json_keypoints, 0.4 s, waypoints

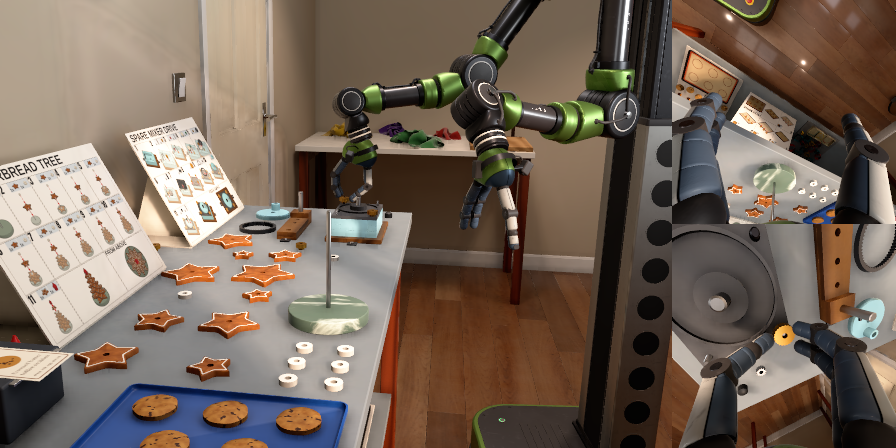R 614 -72 941, 30 -8 -95, 92 -25 31, 21, tips 0 -20 146, 12 18 147, -12 18 147. L 336 446 983, 0 0 -100, -39 92 0, 126, tips 0 75 145, 12 -74 147, -12 -74 147. Base. Camera 574 1664 1302, 4 -97 -25, -100 -4 1
{"right": {"points": [578.5, -62.0, 1055.4, 595.7, -66.6, 935.0, 632.9, -76.8, 947.5], "thumb": [0.0, -19.6, 145.8], "index": [11.5, 17.8, 147.0], "middle": [-11.5, 18.3, 146.7]}, "left": {"points": [336.2, 446.5, 1103.1, 307.9, 513.6, 983.0, 364.3, 378.9, 983.2], "thumb": [0.0, 75.2, 145.4], "index": [11.5, -74.1, 146.5], "middle": [-11.5, -74.1, 146.5]}, "base": [0.0, 0.0, 0.000]}

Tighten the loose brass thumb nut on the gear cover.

{"right": {"points": [591.3, -104.4, 1055.5, 602.3, -92.0, 935.0, 627.8, -63.2, 947.0], "thumb": [0.0, -19.9, 145.8], "index": [11.5, 18.4, 146.9], "middle": [-11.5, 17.9, 146.6]}, "left": {"points": [336.1, 446.6, 1103.0, 307.8, 513.9, 983.0, 364.2, 379.1, 983.1]}, "base": [0.0, -0.1, 0.000]}
